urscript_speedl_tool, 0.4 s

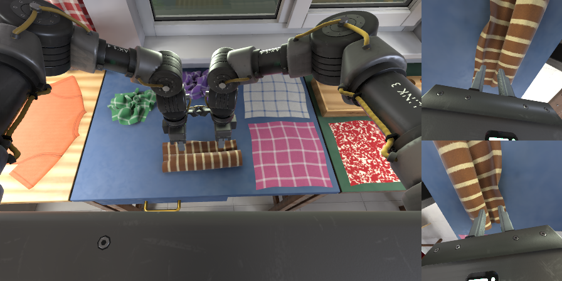R 34 640 340, 1 99 -13, -7 13 99, 28. L -100 640 329, 1 99 -14, 8 -14 -99, 27. Base. Head 0 62. Camera 1474, 0 88 47, 100 0 0

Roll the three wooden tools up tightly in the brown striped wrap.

speedl(in_tool([0.005, -0.008, 0.046, 0.01, 0.00, 0.01]), a=5) # right
rq_move(209) # right
speedl(in_tool([0.006, 0.011, 0.046, 0.00, 0.00, 0.00]), a=5) # left
rq_move(212) # left
set_base([0.000, 0.000, 0.000])
set_head([0.00, 0.00])
